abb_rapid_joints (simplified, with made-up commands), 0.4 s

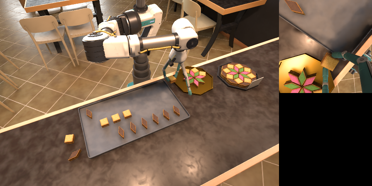R joints 119 30 -97 106 -72 89 73, 453 -22 74, 0 -1 -100, -100 -3 0, 113, tips 0 -138 177, 23 12 202, -22 12 202. Torso joints 239. Base. Camera 950 -452 721, -59 26 -77, 44 90 -4
MoveAbsJ [118.9,30.1,-96.8,106.3,-72.2,89.5,73.2], v10, fine, tool0;
g_MoveTo 113.1;
Set_thumb [0.0,-137.8,177.3];
Set_index [22.6,12.2,201.8];
Set_middle [-22.2,12.4,201.9];
Set_torso [238.9];
Set_base [0.0,0.0,0.0];

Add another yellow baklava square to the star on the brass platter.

MoveAbsJ [117.5,18.6,-97.3,103.6,-72.6,85.3,80.0], v300, fine, tool0;
g_MoveTo 109.5;
Set_thumb [0.0,-137.0,177.7];
Set_index [19.8,11.6,201.1];
Set_middle [-19.5,12.1,201.4];
Set_torso [240.3];
Set_base [0.1,0.0,0.0];
